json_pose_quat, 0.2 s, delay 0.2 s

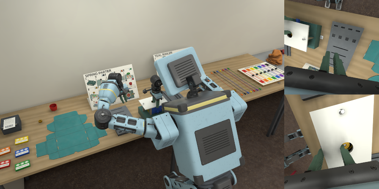R 440 88 932, 1 -1 -100, 100 -1 1, 45. L 473 323 1018, -1 -25 -97, 0 97 -25, 12. Base. Camera -766 738 2002, 74 -33 -58, -42 -91 -1
{"right": {"position": [0.440, 0.088, 0.932], "rotation": [0.007, 0.709, 0.705, -0.001], "gripper": 0.045}, "left": {"position": [0.473, 0.323, 1.018], "rotation": [0.003, -0.002, -0.992, 0.127], "gripper": 0.012}, "base": [0.000, 0.000, 0.000]}

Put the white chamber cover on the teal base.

{"right": {"position": [0.440, 0.087, 0.934], "rotation": [0.004, 0.709, 0.705, -0.006], "gripper": 0.031}}
